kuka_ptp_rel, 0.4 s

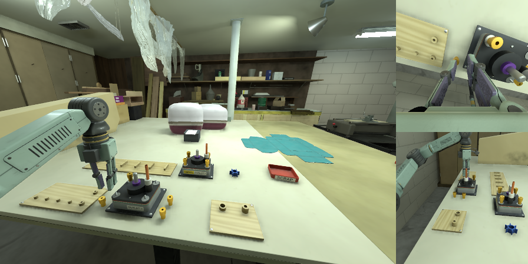R joints -59 114 68 82 67 114 -19, 712 111 81, 0 0 -100, -23 -97 0, 23. Torso joints 594. Base. Camera 243 -35 370, 89 -36 -28, -37 -93 0

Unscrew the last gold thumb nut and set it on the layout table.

PTP_REL {A1 3.03, A2 -0.22, A3 -0.85, A4 -1.65, A5 0.98, A6 1.25, A7 42.15}
